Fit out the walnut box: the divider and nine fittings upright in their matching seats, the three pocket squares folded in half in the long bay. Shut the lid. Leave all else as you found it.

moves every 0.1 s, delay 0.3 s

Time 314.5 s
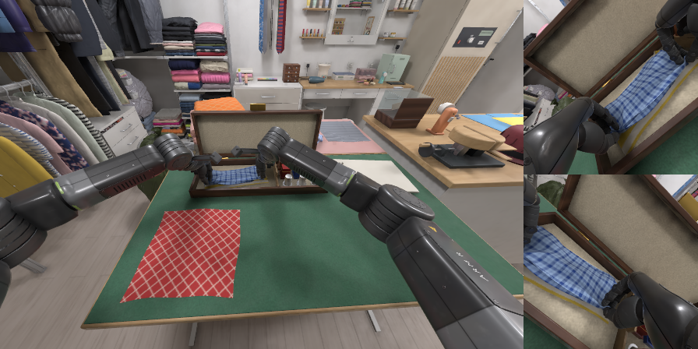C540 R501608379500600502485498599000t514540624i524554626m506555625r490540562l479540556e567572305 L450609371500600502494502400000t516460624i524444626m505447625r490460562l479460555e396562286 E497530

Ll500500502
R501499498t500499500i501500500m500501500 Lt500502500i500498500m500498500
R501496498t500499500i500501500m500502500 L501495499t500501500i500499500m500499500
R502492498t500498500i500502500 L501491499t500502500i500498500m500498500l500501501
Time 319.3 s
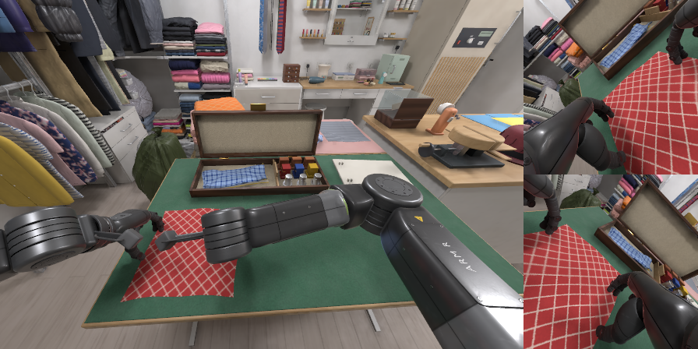C540 R480610313501600499485501599063t514508625i524586626m507586626r490540566l478539560e560566307 L427609312500600500494500400063t515493624i524414625m507414625r490460566l478461559e364558237 E497530

R499503500 L501504500
R499503500 L501504500
R500503500 L501504500
R500503500 L501503500
R500502500501500500500 L501502500
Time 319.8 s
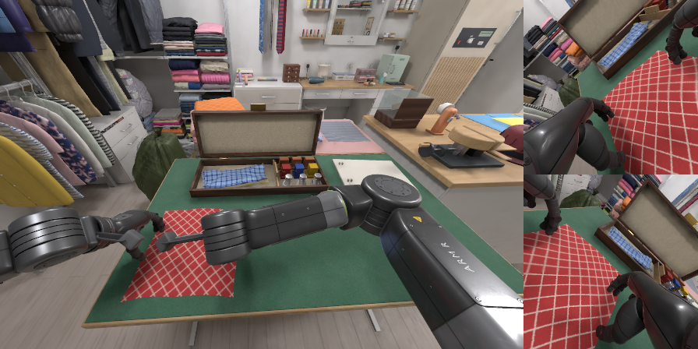C540 R479611313501600500485500599063t514508625i524586626m507586626r490540566l478539560e560566307 L427611312500600500494500400063t515493624i524414625m507414625r490460566l478461559e364559238 E497530

R500502500 L501501500
hold
hold
hold
